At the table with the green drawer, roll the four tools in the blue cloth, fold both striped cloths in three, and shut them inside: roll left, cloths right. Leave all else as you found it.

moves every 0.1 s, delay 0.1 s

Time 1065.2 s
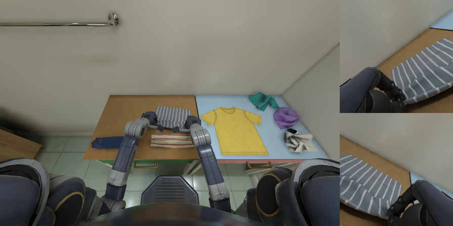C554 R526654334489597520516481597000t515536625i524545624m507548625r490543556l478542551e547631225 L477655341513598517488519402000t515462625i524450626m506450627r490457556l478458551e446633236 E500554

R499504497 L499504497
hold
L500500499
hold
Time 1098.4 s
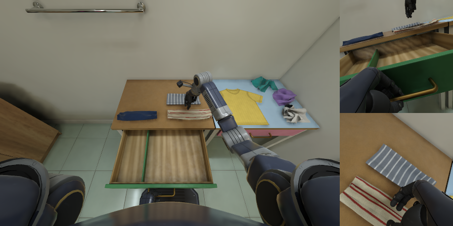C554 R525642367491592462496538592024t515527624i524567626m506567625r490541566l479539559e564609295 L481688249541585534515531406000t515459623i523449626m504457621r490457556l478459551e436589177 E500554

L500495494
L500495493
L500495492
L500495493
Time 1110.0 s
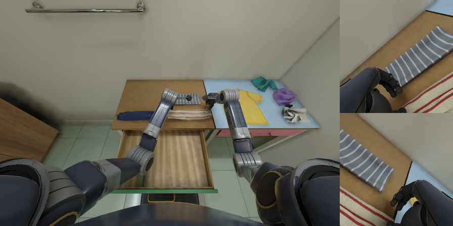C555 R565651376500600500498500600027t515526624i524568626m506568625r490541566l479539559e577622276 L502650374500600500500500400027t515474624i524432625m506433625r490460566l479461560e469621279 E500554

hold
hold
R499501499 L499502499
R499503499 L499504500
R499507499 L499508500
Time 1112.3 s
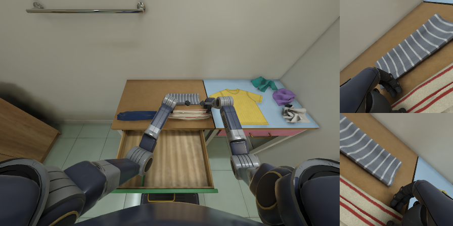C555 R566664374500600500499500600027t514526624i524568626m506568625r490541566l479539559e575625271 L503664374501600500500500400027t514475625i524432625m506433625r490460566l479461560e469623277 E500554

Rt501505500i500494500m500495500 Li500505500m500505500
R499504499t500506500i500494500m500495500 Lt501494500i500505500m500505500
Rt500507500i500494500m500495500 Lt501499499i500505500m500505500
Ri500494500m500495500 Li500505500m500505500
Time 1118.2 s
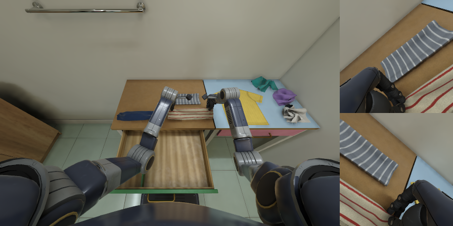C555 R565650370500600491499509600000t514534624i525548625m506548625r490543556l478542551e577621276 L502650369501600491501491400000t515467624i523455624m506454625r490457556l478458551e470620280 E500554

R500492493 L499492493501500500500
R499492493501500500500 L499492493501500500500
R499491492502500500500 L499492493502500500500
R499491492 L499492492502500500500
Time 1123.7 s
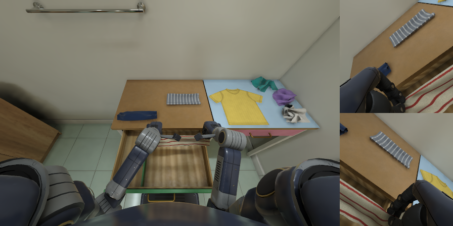C554 R544642316500600499500501600000t514534624i525548625m506548625r490543556l478542551e530626224 L481643316501600500500500400000t515467624i523455624m506454625r490457556l478458551e438631238 E500554

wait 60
Re503500498
Re507501498
Re509502498
Re508502498
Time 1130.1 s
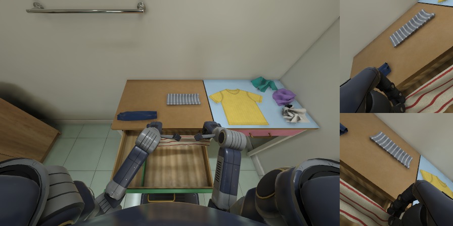C554 R544643316500600500500500600000t514534624i525548625m506548625r490543556l478542551e532627224 L481643316501600500500500400000t515467624i523455624m506454625r490457556l478458551e438631238 E500554

R499501497e504500495 L499501496
R498503493e499497490 L498503492
R496506486500500499500e492492481 L495507486500500501500
R493510481499500498500e489488474 L493510481499500501500
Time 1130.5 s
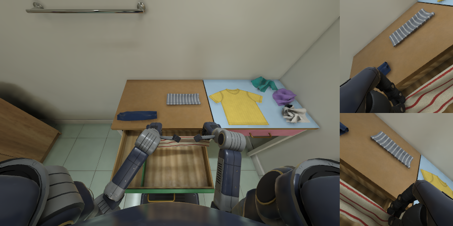C554 R544643315500600499500501600000t514534624i525548625m506548625r490543556l478542551e533626221 L481644314501600500501500400000t515467624i523455624m506454625r490457556l478458551e436631236 E500554

R492512478e492485470 L493512478499500501500
R492513477499500499500e498483467 L493513478499500502500
R492513476499500498500e502481467 L492513477498500502500
R492513477498500498500e505481469 L492513477498500501500
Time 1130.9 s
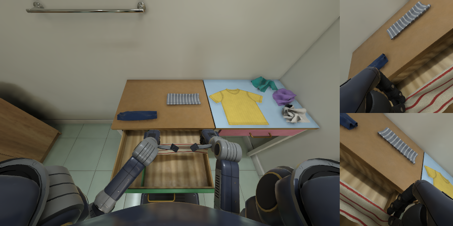C555 R545651305502600498500502600000t514534624i525548625m506548625r490543556l478542551e534622207 L482651305498600498500498400000t515467624i523455624m506454625r490457556l478458551e432631228 E500554

R492513477e507480471 L493514477499500501500
R492514477499500499500e504478472 L493514477499500501500
R494515478498500499500 L493514478498500501500e480489490
R495515480498500499500 L495515481498500501500
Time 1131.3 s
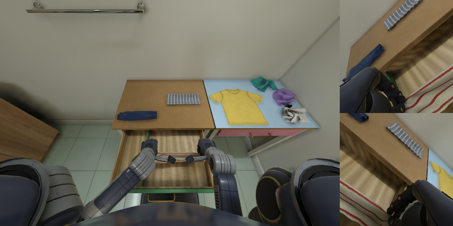C555 R541656296504600496500504600000t514534624i525548625m506548625r490543556l478542551e536613194 L479657296497600496500496400000t515467624i523455624m506454625r490457556l478458551e422626220 E500554

R497517483498500499500 L497518484498500501500
R499519486498500500500 L498519485497500501500
R500519487497500500500 L500519487497500500500
R500520487497500500500 L500519488497500500500
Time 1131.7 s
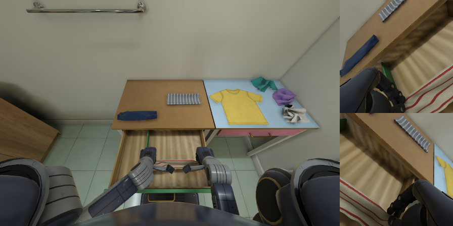C555 R540665287505600493500507600000t514534624i525548625m506548625r490543556l478542551e536606188 L477665287495600493500493400000t515467624i523455624m506454625r490457556l478458551e416622217 E500554

R500520487498500500500 L500519487
R500519487498500500500 L500520487498499500500
R501519489497501500500 L500519488497499500500
R500519490 L500518490497500500500
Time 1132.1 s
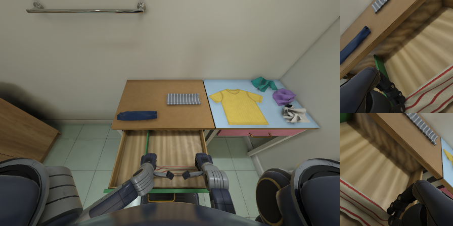C555 R539674281505599489500511599000t514534624i525548625m506548625r490543556l478542551e536603185 L476674281495599489501489401000t515467624i523455624m506454625r490457556l478458551e414620215 E500554

R500517493498500500500 L500517493497500500500
R500515495497500500500 L500515495e499501503
R501514498 L500514498498500500500e499501504
R501512499498500500500 L500512499498500500500
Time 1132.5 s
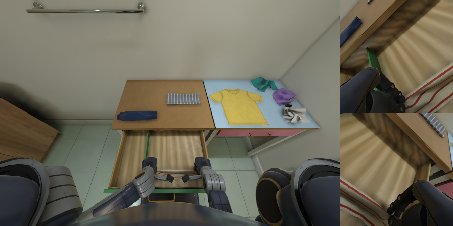C555 R539681278505599485501515599000t514534624i525548625m506548625r490543556l478542551e536604186 L476682277496599485501485401000t515467624i523455624m506454625r490457556l478458551e413620216 E500554

R500509499 L501509499
R500506499 L501506500499500500500
L500502500
hold
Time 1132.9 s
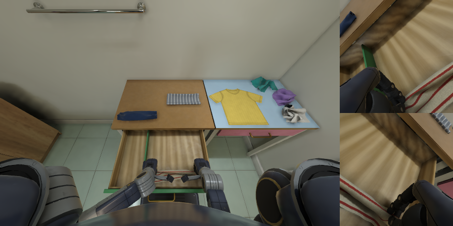C555 R539686277505598483501517599000t514534624i525548625m506548625r490543556l478542551e536605187 L477686277496598483501483402000t515467624i523455624m506454625r490457556l478458551e414620216 E500554

hold
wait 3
R501500501 L501500501
R501501501
hold
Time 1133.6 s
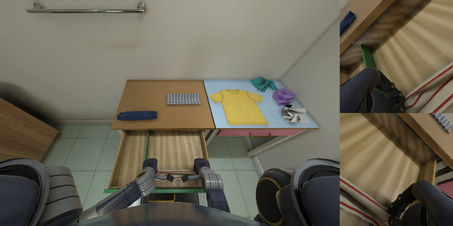C555 R540686277505598483501517599000t514534624i525548625m506548625r490543556l478542551e536606187 L477686277496598483501483402000t515467624i523455624m506454625r490457556l478458551e414620216 E500554

R501500500
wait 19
R500500501 L500500501
R500500503499500500500 L500500503
R500500506 L500501505499500500500
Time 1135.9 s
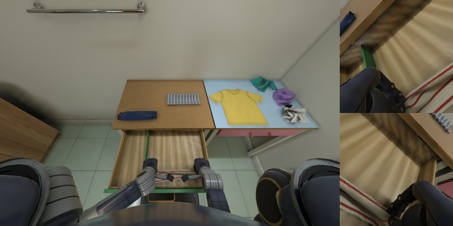C555 R540686278505598483501517599000t514534624i525548625m506548625r490543556l478542551e536606187 L477686278496598483501483402000t515467624i523455624m506454625r490457556l478458551e414621216 E500554

R501501508499500500500 L501501507
R501501509498500500500 L500501509498500500500
R500501509 L500501509
R500502509499500500500 L500502509499500500500
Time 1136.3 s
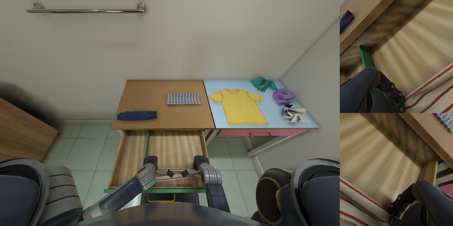C555 R540686281505598481501519598000t515534624i525548625m506548625r490543556l478542551e536610191 L477687281496598480501480402000t515467624i523455624m506454625r490457556l478458551e416622217 E500554

R500503508498500500500 L500503508498500500500
R500503507 L500504507
R501504507499500500500 L500505506499500500500
R500506506498500500500 L500505506499500500500
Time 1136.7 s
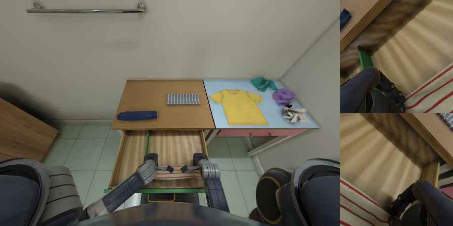C555 R540688284505598479501521598000t514534624i525548625m506548625r490543556l478542551e536614195 L477688284496598478501478402000t515467624i523455624m506454625r490457556l478458551e419624219 E500554

R500506506 L500505506498500500500
R500506505499500500500 L500506505
R500506505499500500500 L500506504499500501500
R500506504499500500500 L500506503
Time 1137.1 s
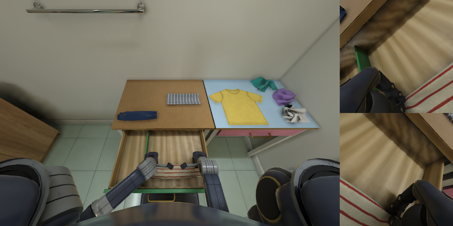C555 R540691287505597476501524597000t515534624i525548625m506548625r490543556l478542551e537617198 L477691287496597476501476403000t515467624i523455624m506454625r490457556l478458551e421625220 E500554

R501507503 L500506503499500500500
R501506502499500500500 L500506502
R500506502 L500506502
R500504502 L500504502
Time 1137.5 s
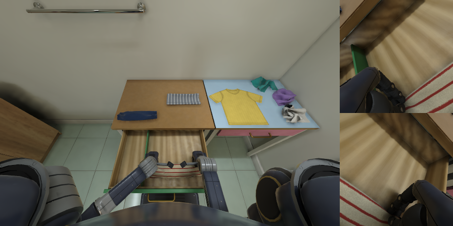C555 R540694289505597474501526597000t515534624i524547625m506548625r490543556l478542551e537619201 L477694288495597474501474403000t515467624i523455624m506454625r490457556l478458551e423626221 E500554

R500502501 L500502501
hold
hold
hold
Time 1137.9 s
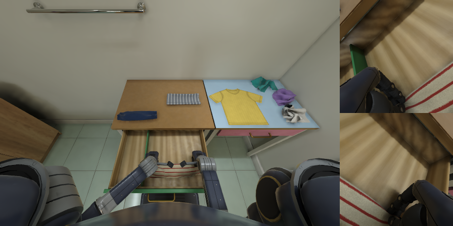C555 R540695289505597475501525597000t515534624i524547625m506548625r490543556l478542551e538620202 L477695289495597475501475403000t515467624i523455624m506454625r490457556l478458551e423627221 E500554

hold
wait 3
Rt501507498i498497498m499498498 L500500500t500491498i499501500m500502498r500500501
R500500501t501501500i500505501m500506500r500499502l500499501 L500500501t500497499i501492502m500493500r500502503l501502502
R500499503t501495500i500515501m500515500r500498507l500499505 L500499503t500504500i502483502m500484500r500501505l500501504
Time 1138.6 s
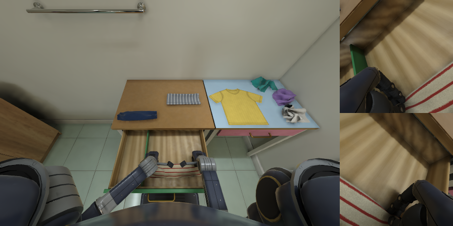C555 R540694289505597475501525597000t515534624i524547625m506548625r490543556l478542551e538620202 L477695289495597475501475403000t515467624i523455624m506453625r490457556l478458551e423627221 E500554

R501498504t500492501i501517501m500517501r500498506l501498505 L500498504t500506500i501481502m500482500r500502505l500502505
R500497504i500514500 L501497504t500507501i500484500m500486500
R500497503i499507500r500500502l500500502 L501497503i500489499m500494500r500500502l500500502
R500498502t500499500m500501500r500500502l500500502 L500498502i500493499r500500502l501500502
